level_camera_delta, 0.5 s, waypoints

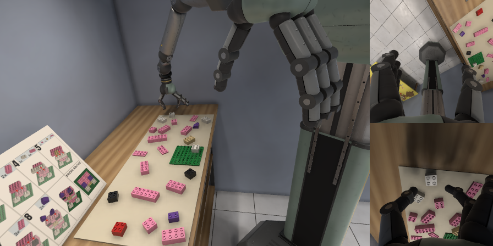R -139 481 1144, 1 100 0, 100 -1 -4, 57, tips 0 -39 145, 23 102 129, 0 37 146, -23 102 129. L 91 103 264, 0 100 0, -61 0 79, 126, tips 0 76 145, 23 -74 147, 0 -74 147, -23 -74 147. Base. Camera 555, -5 46 88, 99 11 0

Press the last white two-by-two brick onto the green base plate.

R500503501500500500501t500499500i500500500m500501500r500500500 L500500499500500500500 B500500500
